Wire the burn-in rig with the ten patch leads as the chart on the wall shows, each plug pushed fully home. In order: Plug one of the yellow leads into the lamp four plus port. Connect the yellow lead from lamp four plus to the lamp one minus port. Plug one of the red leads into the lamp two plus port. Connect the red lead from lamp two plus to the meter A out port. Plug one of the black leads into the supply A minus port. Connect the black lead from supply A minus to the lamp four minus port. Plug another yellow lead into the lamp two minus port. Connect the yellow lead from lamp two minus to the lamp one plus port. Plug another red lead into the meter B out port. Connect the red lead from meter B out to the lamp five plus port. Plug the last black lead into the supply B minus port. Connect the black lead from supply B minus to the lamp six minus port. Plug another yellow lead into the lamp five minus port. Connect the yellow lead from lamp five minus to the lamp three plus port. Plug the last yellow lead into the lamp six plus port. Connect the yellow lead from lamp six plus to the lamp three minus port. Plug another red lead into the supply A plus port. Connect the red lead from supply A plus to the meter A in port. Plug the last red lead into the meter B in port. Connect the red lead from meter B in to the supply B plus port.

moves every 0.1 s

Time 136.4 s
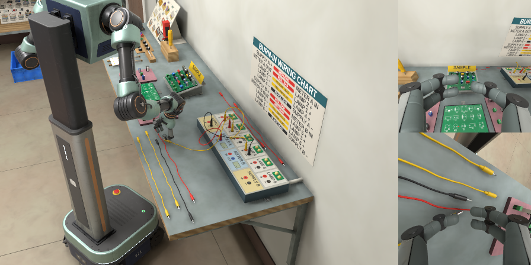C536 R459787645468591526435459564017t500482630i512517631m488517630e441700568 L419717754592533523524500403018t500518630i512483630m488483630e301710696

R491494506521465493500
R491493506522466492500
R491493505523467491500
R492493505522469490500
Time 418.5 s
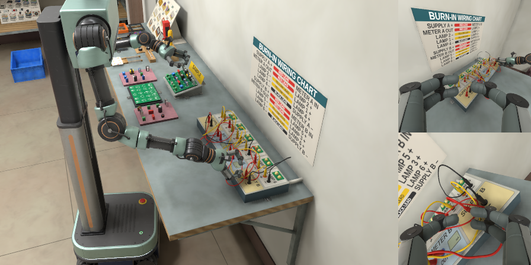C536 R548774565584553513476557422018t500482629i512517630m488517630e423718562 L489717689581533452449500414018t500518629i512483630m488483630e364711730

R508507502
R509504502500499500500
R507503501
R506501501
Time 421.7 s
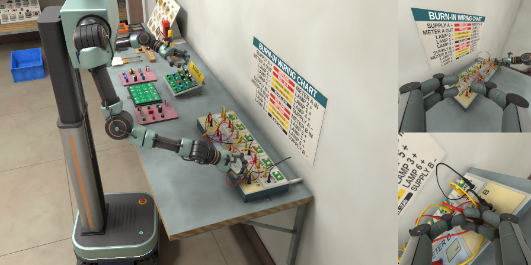C536 R552775566584553514477557422000t500494629i512507631m488500629e429717565 L489717689581533452449500414018t500518629i512483630m488483630e364711730

R499492500t500510493i500490494m500494496
R500493500t500511492i500489494m500493496
R500493500t500513491i500487493m500492495
R499494500t500512491i500488493
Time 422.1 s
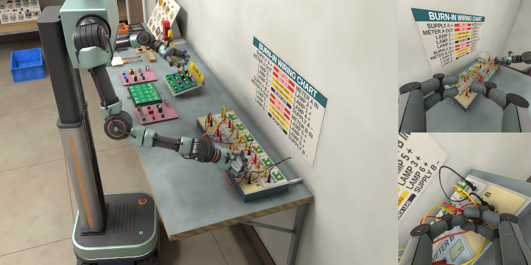C536 R553773566584553514477557421000t500494629i512507631m488499629e428717564 L489717689581533452449500414018t500518629i512483630m488483630e364711730

R498495500t500509494i500491495m500495497
R499495500t500507495i500492496m500497498
hold
hold
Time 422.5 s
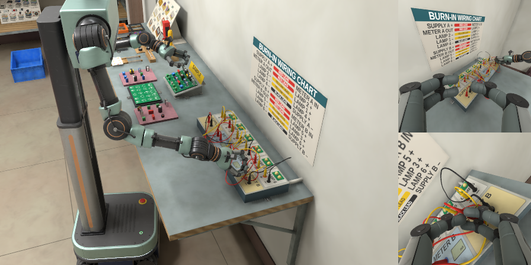C536 R553772566584553514477557421000t500494629i512507631m488500629e428717563 L489717689581533452449500414018t500518629i512483630m488483630e364711730

hold
R498498500505503496500
R498498500510505493500
R499499501508504495500
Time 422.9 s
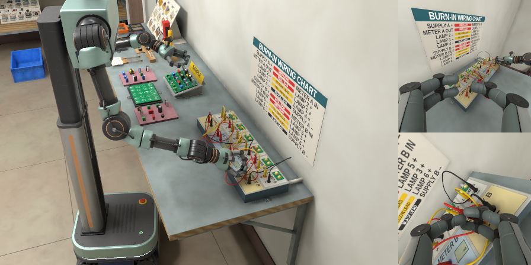C536 R552771566587548514477564426000t500494629i512507631m488500629e427718563 L489717689581533452449500414018t500518629i512483630m488483630e364711730

R501499502
R500500502
R499502501
R496501499
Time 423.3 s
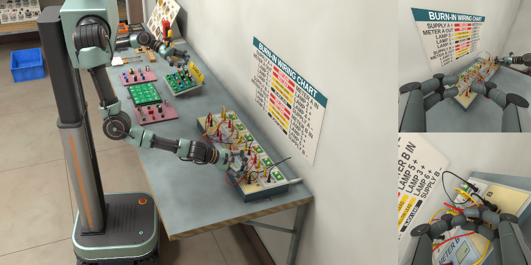C536 R553772566588546514477566428000t500494629i512507631m488500629e427718564 L489717689581533452449500414018t500518629i512483630m488483630e364711730

R494500498500500499500
R492499496
R491499496
R490499496
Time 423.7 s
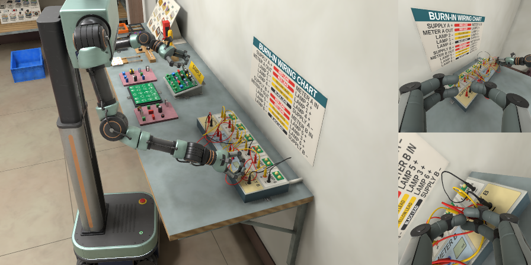C536 R550772565588546514477566428000t500494629i512507631m488500629e424718563 L489717689581533452449500414018t500518629i512483630m488483630e364711730

R492499497
R495498498
hold
R503498502
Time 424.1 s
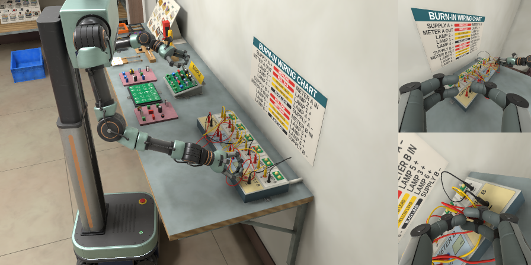C536 R548772564588546514477566428000t500494629i512507631m488500629e422718562 L489717689581533452449500414018t500518629i512483630m488483630e364711730

R507498504
R509497506
R509497505
R507496504
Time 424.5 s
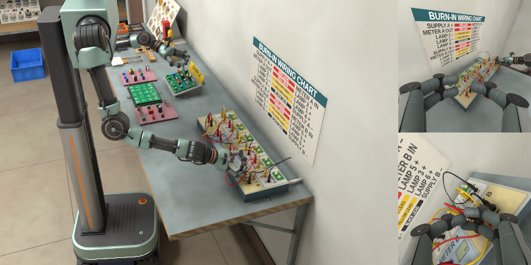C536 R552771566588545514478566428000t500494629i512507631m488500629e426718564 L489717689581533452449500414018t500518629i512483630m488483630e364711730

R503496502
R500497501
hold
hold
hold
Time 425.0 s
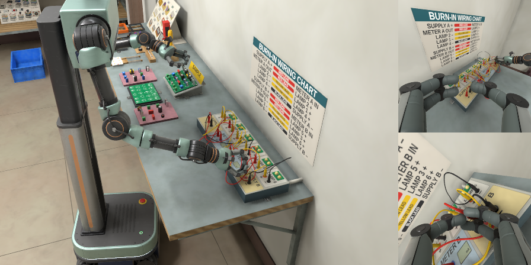C536 R553771566588546514477566428000t500494629i512507631m488500629e427718564 L489717689581533452449500414018t500518629i512483630m488483630e364711730

R499500500
R499501500499500500500
R499501500
R499501501
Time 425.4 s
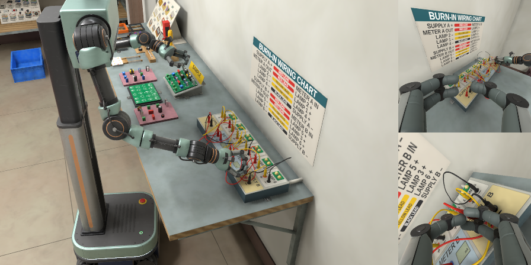C536 R553772566588546514477565428000t500494629i512507631m488500629e427718564 L489717689581533452449500414018t500518629i512483630m488483630e364711730

R499503500
R499505500
R499506500
R499505500
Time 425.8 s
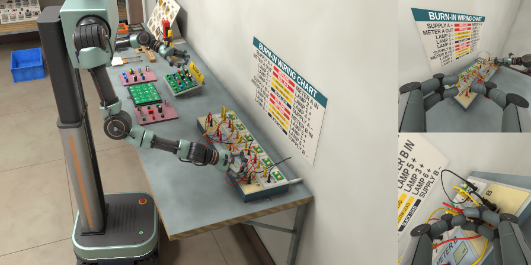C536 R553774566588545514478565428000t500494629i512506631m488500629e428718565 L489717689581533452449500414018t500518629i512483630m488483630e364711730

R499503500
R498502500500500500500t500509494i500491495m500495497
Rt500510493i500490495m500494496
Rt500512492i500489494m500492495
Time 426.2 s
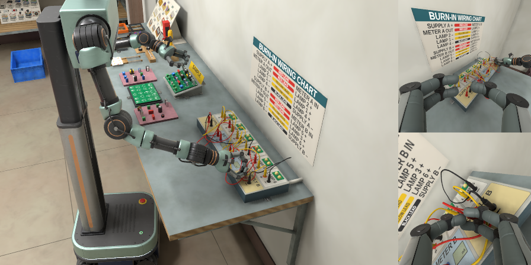C536 R553774567588545514478565428000t500494629i512506631m488499629e428718565 L489717689581533452449500414018t500518629i512483630m488483630e364711730

R498502500500500501500t500514490i500487492m500491494
R498502500500500505500t500515488i500486491m500490493
R499503500499500509500
R499503499498500511500
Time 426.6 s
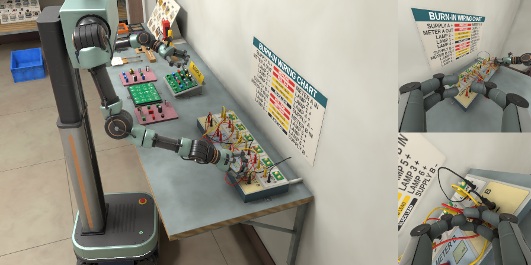C536 R553774567584552513473563427000t500494629i512506631m488498628e429718565 L489717689581532452449500414018t500518629i512483630m488483630e364711730

R498504498498500511500
R496508497
R496510497
R496511497
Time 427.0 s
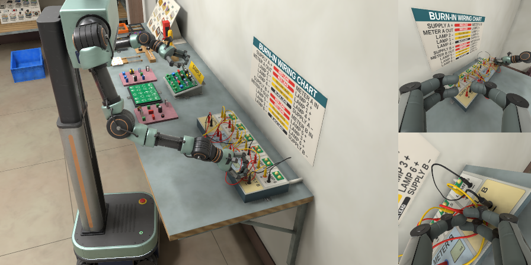C536 R553776566581558513469560426000t500494629i512506630m488498628e431717565 L489717689581532452449500414018t500518629i512483630m488483630e364711730

R495513497500500502500
R496514498
R496515499
hold
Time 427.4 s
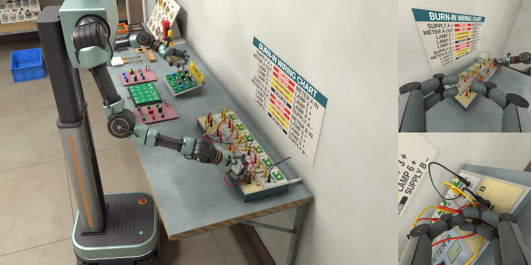C536 R553777566581558513469560426000t500493629i512505630m488497628e432717565 L488717689581532452449500414018t500518629i512483630m488483630e364711730

R496511499
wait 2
R497504500500500501500
R498499500t500516489i500487493m500493494
R499498500500500500500t500510492i500493495m500499497
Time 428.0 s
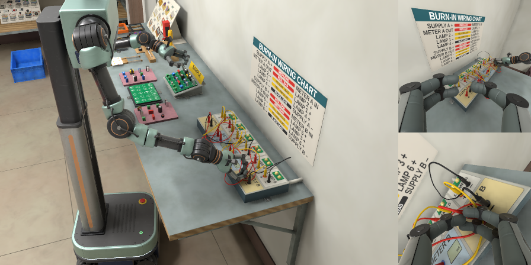C536 R553777566581558513469560426000t500494629i512505630m488497628e431717565 L489717689581533452449500414018t500518629i512483630m488483630e364711730

Rt500498498i500503499m500511501
Rt500489502i500510501m500514502
Rt500487502i500512501m500513502
Rt500489501i500511501m500512502
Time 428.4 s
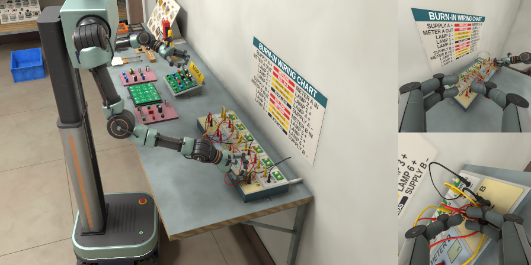C536 R553777566581558513469560426008t500486630i512513630m488509630e431717565 L489717689581533452449500414018t500518629i512483630m488483630e364711730

Rt500496500i500505500
Ri500501500
Rm500503500
R498498500i500499500
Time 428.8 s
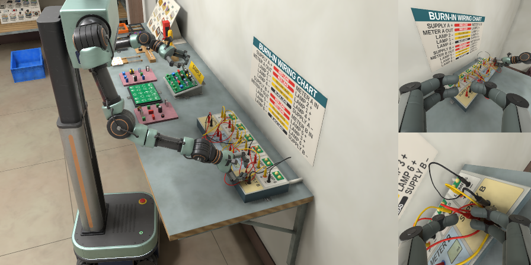C536 R553777566581558513469560426018t500481630i512518630m488516630e431717565 L489717689581533452449500414018t500518629i512483630m488483630e364711730

Rm500502500
R497499500
R497499500m500502501
R495498499
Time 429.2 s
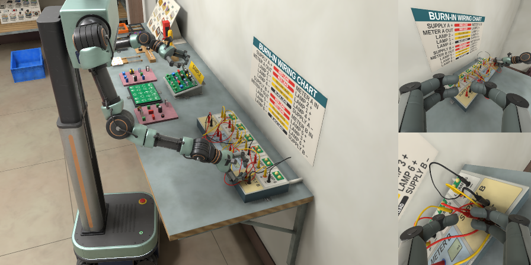C536 R552777566581558513469560426019t500481630i512517630m488518631e430717565 L489717689581533452449500414018t500518629i512483630m488483630e364711730

R493496499m500501501
R487488500
R480478502m500499500
R470471506498498500500
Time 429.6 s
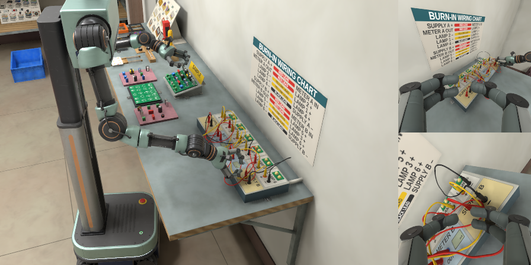C536 R547773566581558512469560426019t500481630i512517630m488518631e423718562 L489717689581533452449500414018t500518629i512483630m488483630e364711730

R463466511496496499500
R458465518492492498500
R457466521489488498500t500496499i500504500m500504499
R457468524486485498500t500488501i500513501m500512500
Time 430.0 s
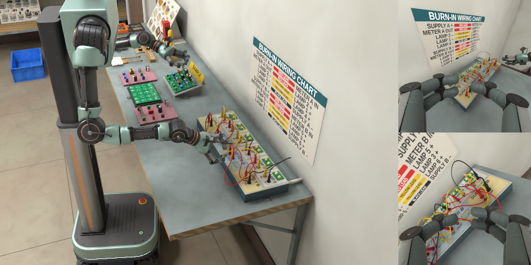C536 R529757574580558515480550415022t500480629i512519630m488519631e405717556 L489717689581532452449500414018t500518629i512483630m488483630e364711730

R457470526484483497500t500483504i500521508m500520508
R457471528483482497500t500483510i500516510m500516510
R456470528482481497500t500487510
R457471528482481497500i500506505m500506505
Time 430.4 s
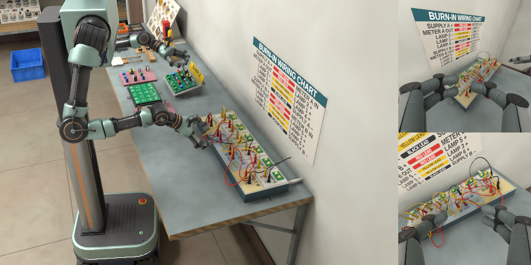C536 R510745585578560520505527404060t500460640i512537640m488537640e390713552 L489717689581532452449500414018t500518629i512483630m488483630e364711730

R461475526483481497500m500504503
R466478523484483498500t500499501
R472482519486486498500
R480487515490489498500
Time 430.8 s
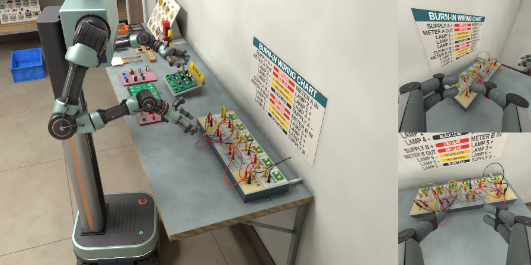C536 R497736594575562524527505404066t500458642i512541642m488541643e380711555 L489717689581532452449501414018t500518629i512483630m488483630e364711730

R485490511493492499500
R492494506496495500500
hold
hold
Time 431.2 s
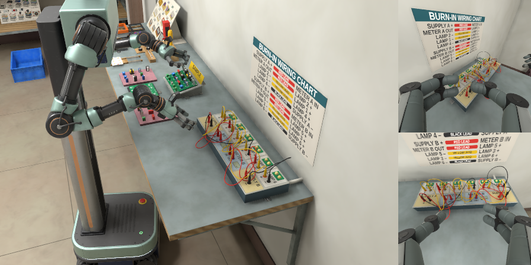C536 R494734597573563525533499406066t500458641i512541642m488541643e377711558 L489717689581532452449500414018t500518629i512483630m488483630e364711730

hold
hold
hold
R500500500
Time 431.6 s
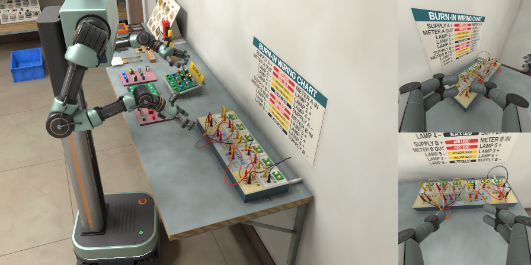C536 R494734597573563525533500406065t500458641i512541642m488541643e377711558 L489717689581532452449500414018t500518629i512483630m488483630e364711730

hold
hold
hold
hold
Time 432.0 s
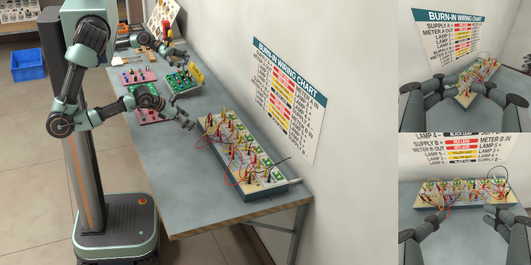C536 R494735597573563525533500406065t500458641i512541642m488541643e377711558 L489717689581533452449500414018t500518629i512483630m488483630e364711730

done
